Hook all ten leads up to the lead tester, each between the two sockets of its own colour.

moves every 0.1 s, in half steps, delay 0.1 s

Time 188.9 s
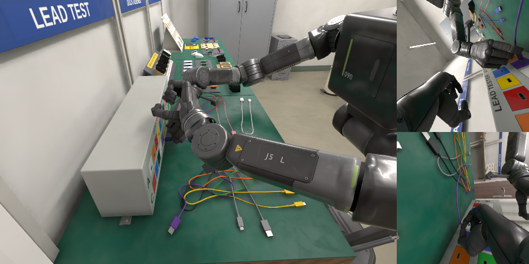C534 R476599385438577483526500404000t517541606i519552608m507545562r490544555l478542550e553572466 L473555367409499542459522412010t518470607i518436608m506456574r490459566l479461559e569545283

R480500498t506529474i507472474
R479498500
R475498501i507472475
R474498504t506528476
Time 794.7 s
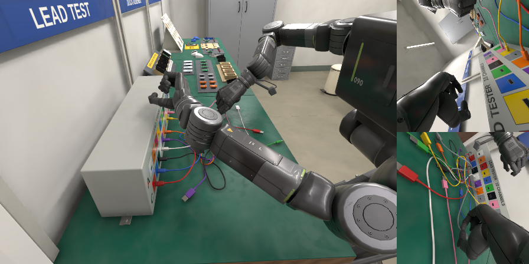C534 R521603435464590526431493428000t517535606i520548607m507545563r490543556l478542551e586543511 L467556385409498542459522412010t517471606i517435608m506457575r490460566l479461560e563574299

R488490483504490499500t502510495i502490492m500500501r500499501l500500501
R473482466505482496500t503520488i504482484m500500502r500499502l501499501
R458472450507472496500t506529478i507475474
R449470442507468496500t506529477i507475473m499500500r499500500
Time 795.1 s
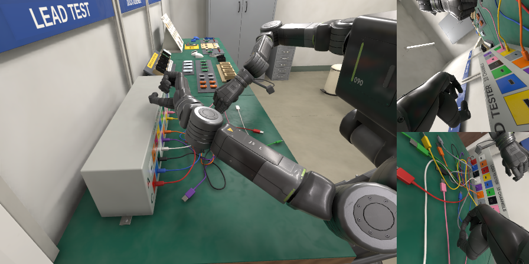C534 R518601431464590525436496423000t517536606i520548607m507545564r490542557l478541552e582542509 L468556385409498542459522412010t517471606i517435608m506457575r490460566l479461560e563574299

R447472443505464496500t506529476i507475472m500500499l500501499
R451478448504462499500t506529476r500501499
R456488457502462499500r500501499
R457492463501462502500t506529476e466478471
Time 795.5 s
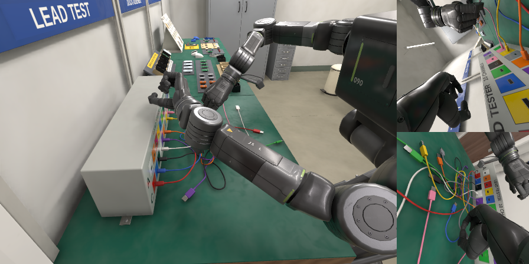C534 R507596420460590519458500409000t517538606i520548608m507545563r490543557l478542551e572538502 L467556385409498542459523412010t517471606i517435608m506457575r490460566l479461560e563574299

R458494465501462502500
R458494465501462502500
R459496467502464501500m500500499
R456498473503466503500
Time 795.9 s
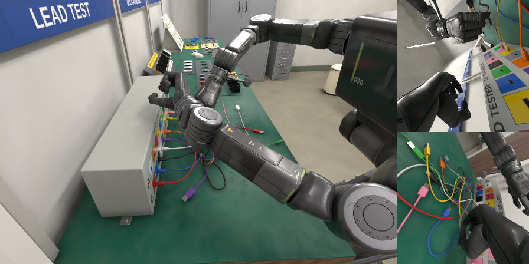C534 R498596413456589508482501402000t516538606i520549608m507545563r490543556l478542551e565534496 L467556385409498542459523412010t517471606i517435608m506457575r490460566l479461560e563574299

R456500478505468503500
R454504480507472504500
R455504482507474504500
R458510486507478502500
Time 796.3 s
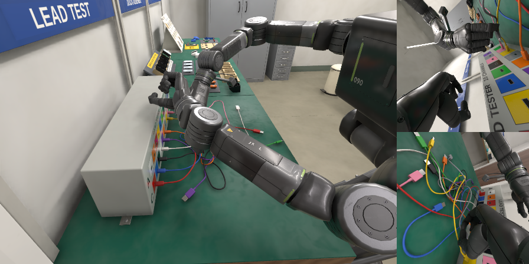C534 R488596409453588503503505400000t516538606i520549608m507545562r490543556l478542551e559535489 L467556385409498542459523412010t517471606i517435608m506457575r490460566l479461560e563574299

R464512490507484502500
R469516495
R483510499502496501500
Re493498490
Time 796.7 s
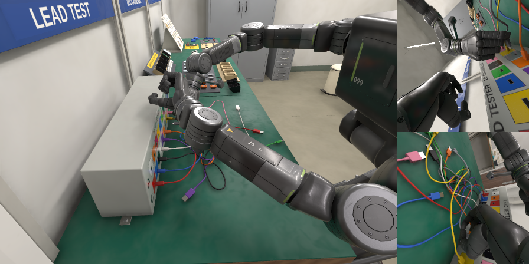C534 R481599407453588501512508401000t516538606i520549608m507545562r490543556l478542551e554539482 L467556385409498542459523412010t517471606i517435608m506457575r490460566l479461560e563574299

hold
R502496499
hold
hold
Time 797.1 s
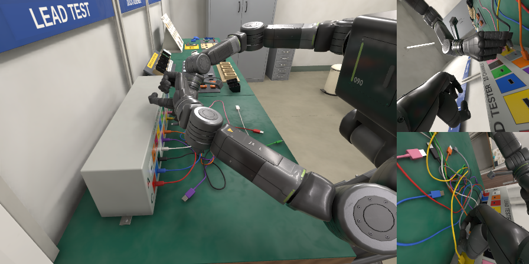C534 R481599407452588501513508401000t516538606i520549608m507545562r490543556l478542551e554539481 L468556385409498542459523412010t517471606i517435608m506457575r490460566l479461560e563574299

hold
R496500501502506499500
R488502502502512499500
R482502501501516502500
R482502501501516502500
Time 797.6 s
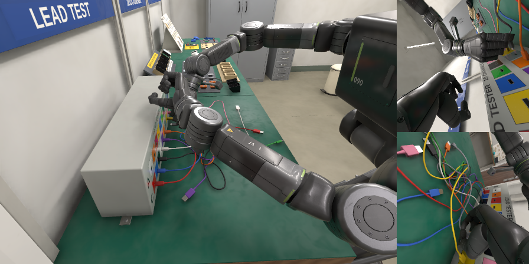C534 R479600407453588504508509401000t516538606i520549608m507545562r490543556l478542551e553538480 L467556385409498542459523412010t517471606i517435608m506457575r490460566l479461560e563574299

R486500502500514500500
R490500503500512500500
R492500500
R493500498
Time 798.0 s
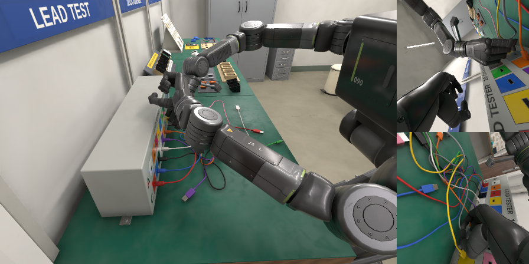C534 R476601408453588509498509400000t516538606i520549608m507545562r490543556l478542551e552538478 L467556385409498542459523412010t517471606i517435608m506457575r490460566l479461560e563574299

R495498497
R496496499
R496496499
hold
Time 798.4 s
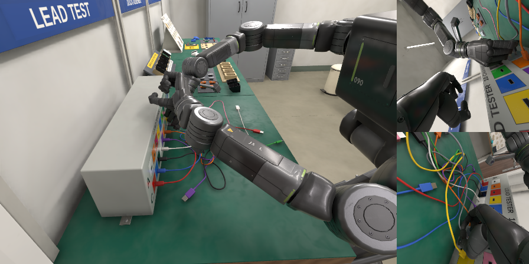C534 R475601408453588509498509400000t516538606i520549608m507545562r490543556l478542551e552538478 L468556385409498542459523412010t517471606i517435608m506457575r490460566l479461560e563574299

hold
R496496501
hold
hold
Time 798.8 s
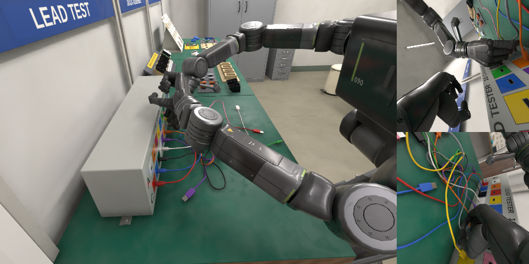C534 R475601408453588509498509400000t517538606i520549608m507545562r490543556l478542551e552538477 L468556385409498542459523412010t517471606i517435608m506457575r490460566l479461560e563574299

hold
R500496500500498500500
R504496499500494500500
R506494498499488502500
R507494496499484504500
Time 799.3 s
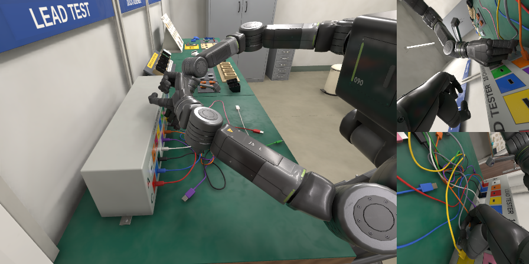C534 R475601408453588507501509400000t516538606i520549608m507545562r490543556l478542551e552539477 L467556385409498542459523412010t517471606i517435608m506457575r490460566l479461560e563574299

R506494494499482504500
R505496494501484502500
R499496496500490500500
R495496497
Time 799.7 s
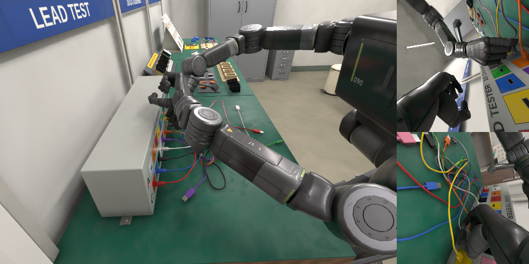C534 R476601407451587502512509401000t516538606i520549608m507545562r490543556l478542551e552541478 L467556385409498542459523412010t517471606i517435608m506457575r490460566l479461560e563574299

R495498497
R496498499
hold
hold
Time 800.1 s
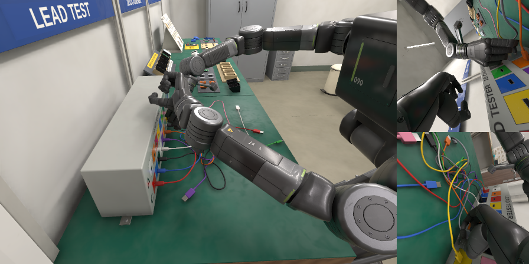C534 R475601406451587501513509401000t516538606i520549608m507545562r490543556l478542551e552541477 L468556385409498542459522412010t517471606i517435608m506457575r490460566l479461560e563574299

hold
R500496500
R504496499
R504496499501500502500
R502498499499500504500
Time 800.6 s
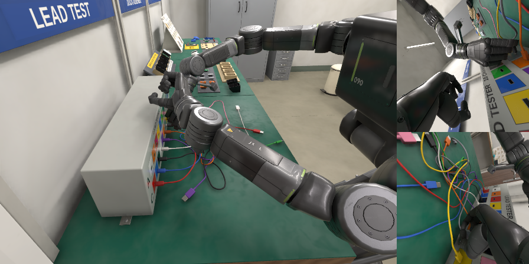C534 R475601406451587501513509401000t516538606i520549608m507545562r490543556l478542551e552541477 L467556385409498542459523412010t517471606i517435608m506457575r490460566l479461560e563574299

R499498498497500505500
R496498499495500506500
R494496500494500506500
R492494500490504509500
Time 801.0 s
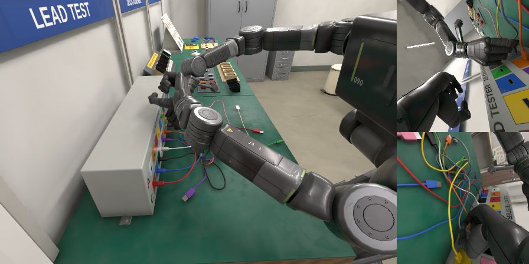C534 R475601406449586500512508401000t516538606i520549608m507545562r490543556l478542551e553542478 L468556385409498542459523412010t517471606i517435608m506457575r490460566l479461560e563574299

R490492501488506510500
R488492502490508507500
R486492502496508507500
R487492500500506508500e498488499
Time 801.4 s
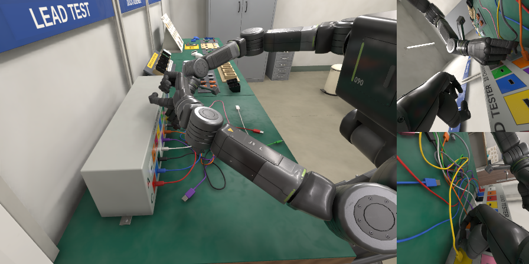C534 R474600406445583496509501400000t517538606i520549608m507545562r490543556l478542551e554544480 L468556385409498542459522412010t517471606i517435608m506457575r490460566l479461560e563574299

R487490500502504506500
hold
hold
hold
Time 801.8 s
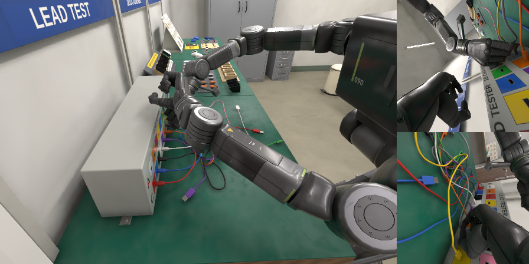C534 R473600406443582498506502400000t517538606i520549607m507545562r490543556l478542551e554542481 L468556385409498542459523412010t517471606i517435608m506457575r490460566l479461560e563574299

hold
R490492501504502505500
R485492500507504508500
R484492501
R482492501
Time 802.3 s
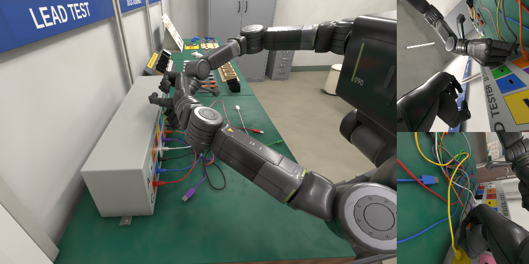C534 R473600406441581500505504400000t517538606i520549607m507545562r490543556l478542551e554541480 L468556385409498542459523412010t517471606i517435608m506457575r490460566l479461560e563574299

R482492503
Ri507474474
R484492503
hold
hold
R484494501
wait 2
R494496500t505526480i506477478m500500501l500500501
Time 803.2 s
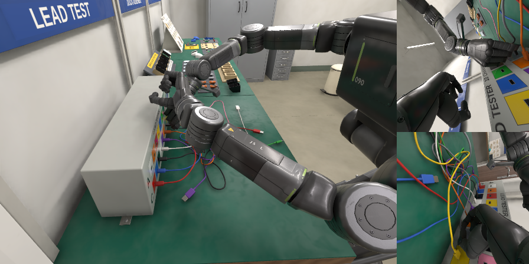C534 R473600406440580501504505400000t517539605i520549606m507545562r490543556l478542551e553541480 L468556385409498542459522412010t517471606i517435608m506457575r490460566l479461560e563574299

R503498497t503515490i503489490m500499505r500498503l500500502
R505498496t501500499i499506499m500498508r500498507l501497505
Rt501494501i498513501m499500507r500498508l501497507
Rt501493502i498513502m499500504
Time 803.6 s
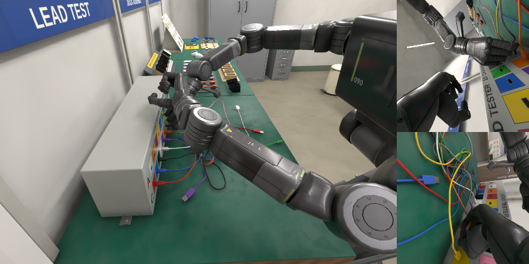C534 R473600406440580501504505400000t517538604i519552606m507543569r490541561l478540555e554541481 L467556385409498542459523412010t517471606i517435608m506457575r490460566l479461560e563574299

R504494499t500493502m500500502r500499503l500500504
R510484499502500499500t500497501i500503501m500500502
R515472500502502499500t500500501m500500502r500500501
R521464500499506496500t500501500i500499500m500500502
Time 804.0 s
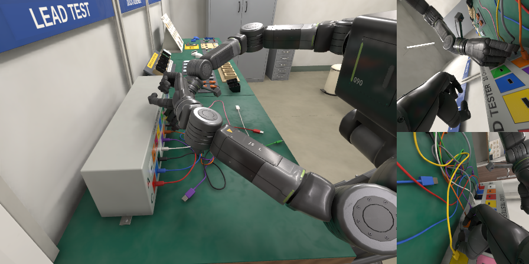C534 R474598406440580502504505400007t518531607i518563608m506543572r490540566l478539560e554540481 L467556385409498542459523412010t517471606i517435608m506457575r490460566l479461560e563574299

R528462502496512493500m500500502
R538456501493518492500e512458519
R548456498493526490500
R555462496493532490500
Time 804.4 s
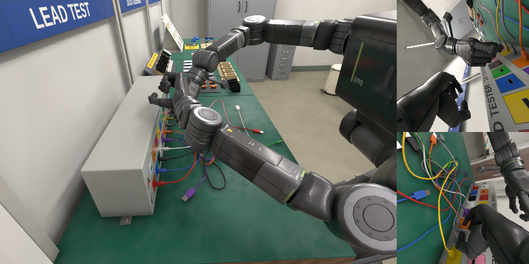C534 R480591407444582505495502400006t518532606i518562608m506543574r490540566l478539560e556534484 L467556385409498542459523412010t517471606i517435608m506457575r490460566l479461560e563574299

R558472493495536489500
R555482490495538491500
R553490488496538495500
R553494488496538495500
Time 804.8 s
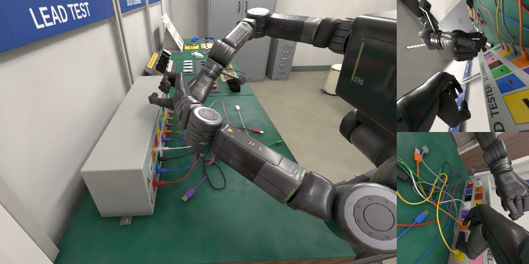C534 R491586406451586514471500404006t518532606i518562608m506543574r490540566l478539560e558527488 L468556385409498542459523412010t517471606i517435608m506457575r490460566l479461560e563574299

R553494488496540495500
R551492489497540497500e490502486
R553494488497538497500e485500479
R553494488497538497500e485498477
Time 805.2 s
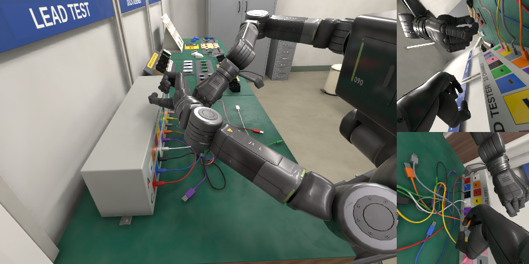C534 R501585404459588525447499415006t518532606i518562608m506543574r490540566l478539560e558529487 L468556385409498542459523412010t517471606i517435608m506457575r490460566l479461560e563574299

R553494488496538495500
R553492488496538495500
R553496488496538495500
R551494489497538497500
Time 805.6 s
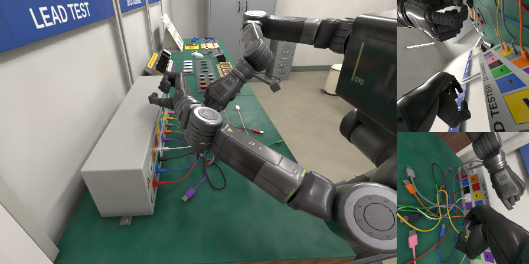C534 R511585402467589531429498430006t518532606i518562608m506543574r490540566l478539560e555529482 L468556385409498542459523412010t517471606i517435608m506457575r490460566l479461560e563573299

R551494489499538496500
R549494489499536496500
R543494491499532496500e479496458
R534496494499524496500e485494465
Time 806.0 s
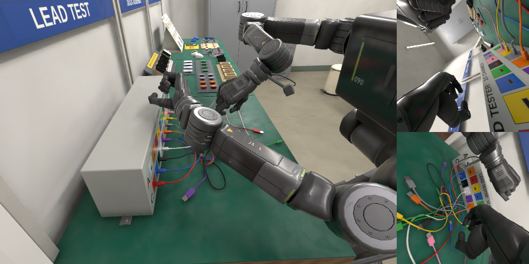C534 R522584400479591536412499452006t518532606i518562608m506543574r490540566l478539560e550529474 L467556385409498542459523412010t517471606i517435608m506457575r490460566l479461560e563573299

R524496495499518498500
R514496498
hold
hold
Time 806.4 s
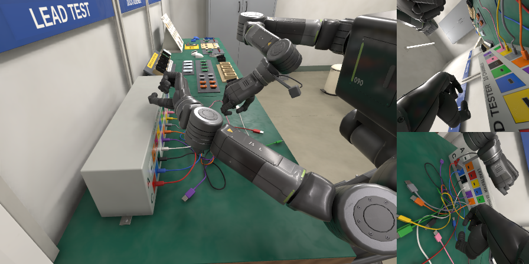C534 R526584400484591538407500462006t518532606i518562608m506543574r490540566l478539560e548529469 L467556385409498542459523412010t517471606i517435608m506457575r490460566l479461560e563573299

hold
hold
hold
R502498499
hold
R502500499
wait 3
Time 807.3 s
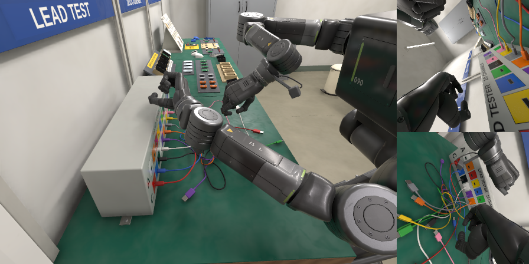C534 R526584400484591538408500462006t518532606i518562608m506543574r490540566l478539560e548529469 L467556385409498542459523412010t517471606i517435608m506457575r490460566l479461560e563574299

R508500498500510500500
R515502495500518500500
R523504493500528500500e486494460
R527504492500534500500e485480450
